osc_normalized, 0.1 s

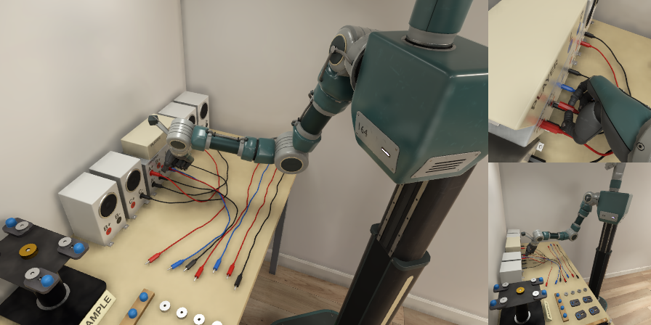R 483 -457 76, 49 1 -87, -53 -79 -30, 2, tips 18 34 106, 18 58 107, 7 45 63, -10 43 56, -22 42 51. Base. Camera 475 440 776, -22 -77 -60, -97 25 4

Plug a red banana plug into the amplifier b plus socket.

[0.001, -0.003, -0.001, 0.000, 0.000, 0.000, 0.99, 0.000, 0.000, 0.000, 0.000, 0.000, 0.000, 0.000, 0.000, 0.000, 0.000, 0.000, 0.000, 0.000, 0.000, 0.000, 0.000, 0.000, 0.000]
